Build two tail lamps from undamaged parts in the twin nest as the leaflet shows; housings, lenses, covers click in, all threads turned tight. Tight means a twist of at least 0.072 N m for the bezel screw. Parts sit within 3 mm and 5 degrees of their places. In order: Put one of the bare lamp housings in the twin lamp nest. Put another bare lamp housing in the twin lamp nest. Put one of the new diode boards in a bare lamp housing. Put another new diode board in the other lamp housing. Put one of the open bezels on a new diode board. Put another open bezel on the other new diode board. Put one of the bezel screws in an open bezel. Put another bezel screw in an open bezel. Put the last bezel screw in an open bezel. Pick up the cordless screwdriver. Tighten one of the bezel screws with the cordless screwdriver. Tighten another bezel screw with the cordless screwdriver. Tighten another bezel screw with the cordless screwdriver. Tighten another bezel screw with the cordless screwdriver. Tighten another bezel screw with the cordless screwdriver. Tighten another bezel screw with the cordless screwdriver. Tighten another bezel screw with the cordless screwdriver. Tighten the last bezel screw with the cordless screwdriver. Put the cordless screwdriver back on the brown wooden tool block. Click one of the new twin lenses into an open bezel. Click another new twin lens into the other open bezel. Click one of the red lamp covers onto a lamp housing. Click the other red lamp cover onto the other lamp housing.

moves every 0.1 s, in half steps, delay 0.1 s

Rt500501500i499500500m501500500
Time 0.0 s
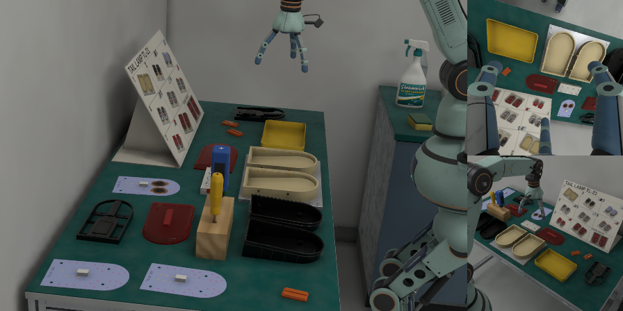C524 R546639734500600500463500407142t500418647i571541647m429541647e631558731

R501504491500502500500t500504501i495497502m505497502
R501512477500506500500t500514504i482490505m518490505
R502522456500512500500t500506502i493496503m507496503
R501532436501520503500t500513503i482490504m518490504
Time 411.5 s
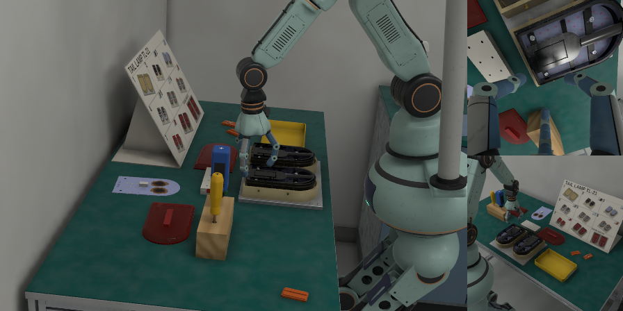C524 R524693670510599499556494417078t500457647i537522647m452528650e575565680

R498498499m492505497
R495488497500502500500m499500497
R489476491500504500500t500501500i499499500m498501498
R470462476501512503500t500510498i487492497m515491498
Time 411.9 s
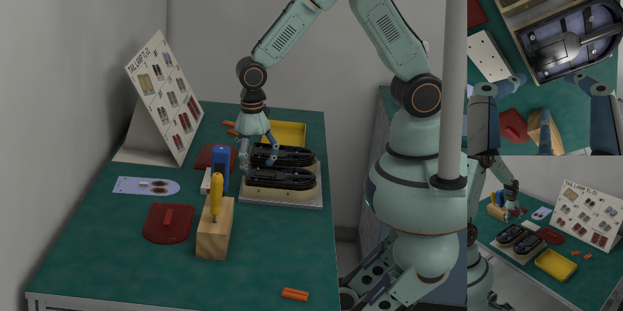C524 R524691670510599499555494416078t500457647i537521647m453528648e576564680

R451452461501518503500t500499500i500500499m502499500
R437448450501524503500t500498500i502501500m504498500
R430446442502526504500m502499500
R432444436502530504500
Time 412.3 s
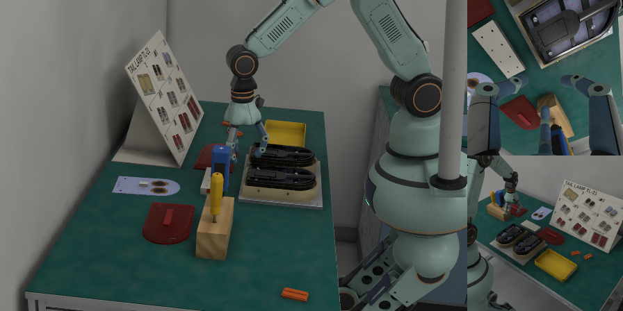C524 R513681661508600499542496409071t500458646i535520646m459524647e575566676

R439442432501532503500
R453438426499532504500i501501500
R468436422501534506500
R487434417501536506500
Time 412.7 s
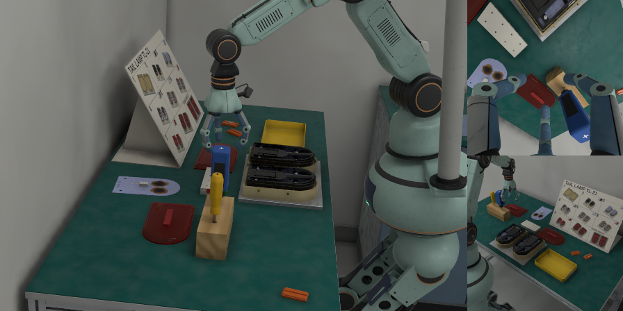C524 R501668645505600499519498402070t500457646i537521646m462522647e573568670

R500440416499534504500
R507460423499530504500
R507482438501526503500
R505502463499516502500
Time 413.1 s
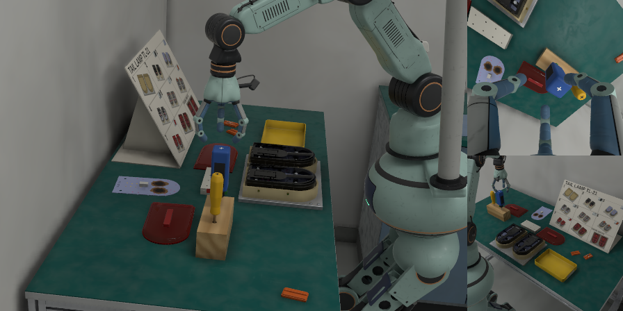C524 R500657628501600500495500400070t500457646i537522646m462522647e575568664

R503514485
R501514498
R500508500500500500500
hold
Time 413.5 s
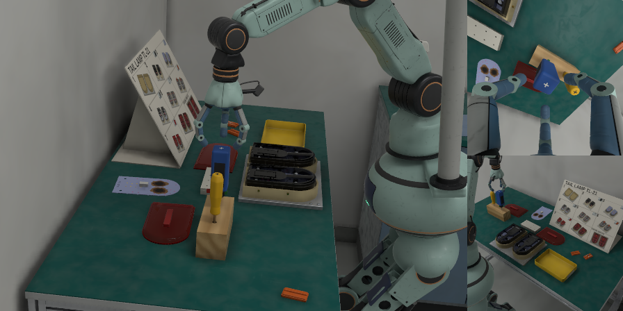C524 R501659625500600499490499401070t500457646i537522646m462522647e574569663

R500500500
hold
hold
hold
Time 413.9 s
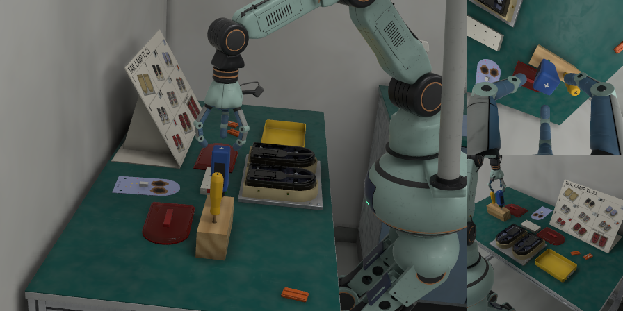C524 R501659625500600499490499401070t500457646i537522646m462522647e574569663

R500510500
R500522500
R500542500
R500560500
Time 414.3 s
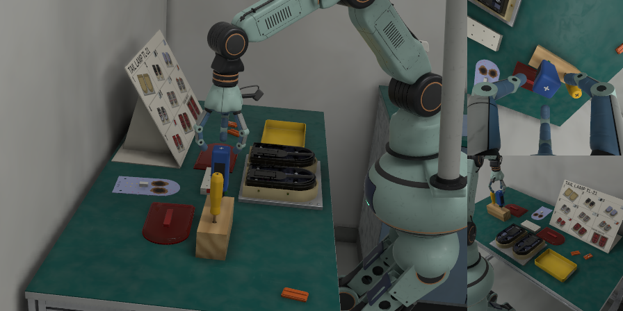C524 R501664625500600499490499401070t500457646i537522646m462522647e573570662

R501574498
R501578498
R500568500
R500552500500502500500
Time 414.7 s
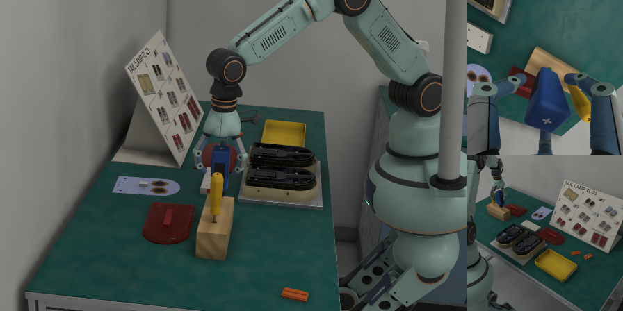C524 R501680625501600499490499401070t500457646i537522646m462522647e569575660

R502536501
R500522500500500500500
R500510500
hold
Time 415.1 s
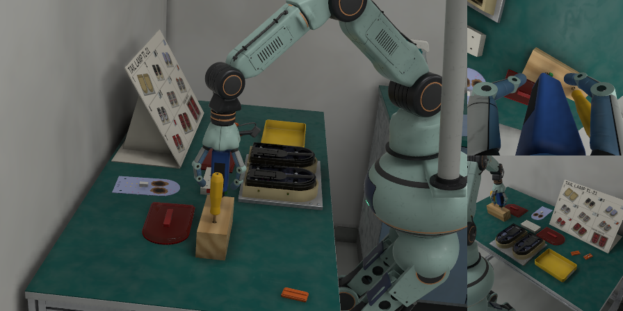C524 R501685625501600499489500401070t500457646i537522646m462522647e567577659

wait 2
Rt500512500i490494500m510494500
hold
Rt500512500i490494500m511494500
Rt500512500i490494500m511493500
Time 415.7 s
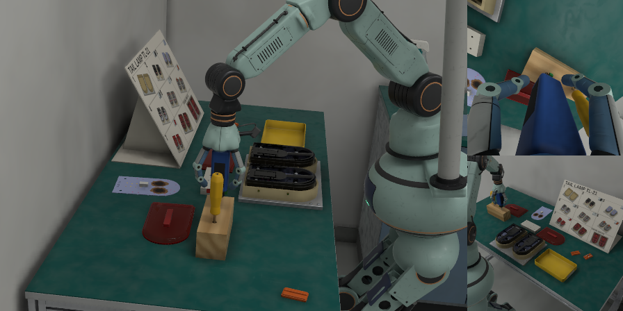C524 R501685625501600499489499401052t500467647i530517647m470517647e567577659

Rt500502500i499499500m503498500
Rt500507497i488494495m511494495
Rt500518491i472485485m526485485
Rt500524487i466481479m533481479
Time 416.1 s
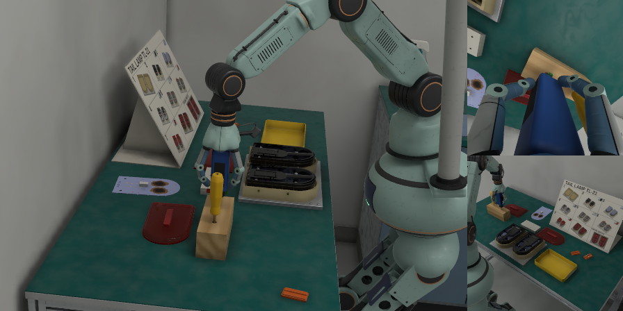C524 R501685625501600499489499401042t500474646i527515646m474514647e567577659

R500492500t500526485i463480476m536481476
R500480500t500528483i461479473m539480472
R500458500t500529483i460478471m540480470
R500432500t500528484
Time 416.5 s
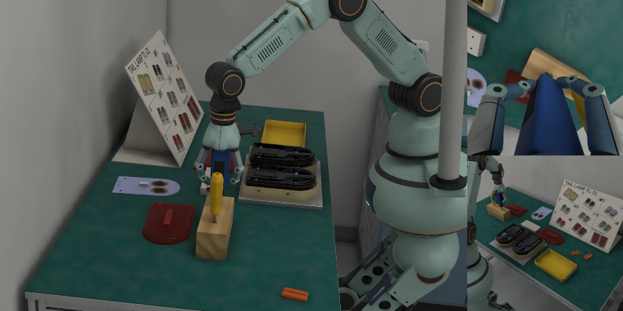C524 R501683625501600499489499401038t500476644i526514645m475513646e568575660

R503414507
R509404515
R521418538
R536448566500500500500
